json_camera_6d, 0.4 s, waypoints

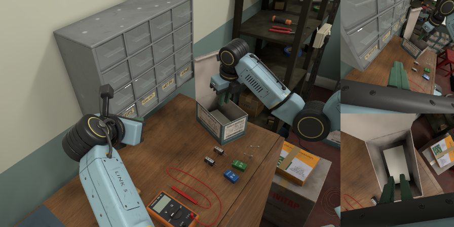R 192 -45 979, 0 66 75, 89 -35 31, 13. L -82 21 702, 35 -12 93, 93 20 -32, 0. Camera 1573, -7 -76 -65
{"right": {"position": [0.192, -0.045, 0.979], "rotation": [-0.463, -0.664, 0.587, 0.886, -0.347, 0.307], "gripper": 0.013}, "left": {"position": [-0.082, 0.021, 0.702], "rotation": [0.147, -0.973, -0.180, 0.926, 0.200, -0.322], "gripper": 0.000}}

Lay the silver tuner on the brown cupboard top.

{"right": {"position": [0.190, -0.019, 1.015], "rotation": [-0.478, -0.660, 0.580, 0.878, -0.361, 0.313], "gripper": 0.053}, "left": {"position": [-0.082, 0.021, 0.702], "rotation": [0.147, -0.973, -0.180, 0.926, 0.200, -0.322], "gripper": 0.000}}
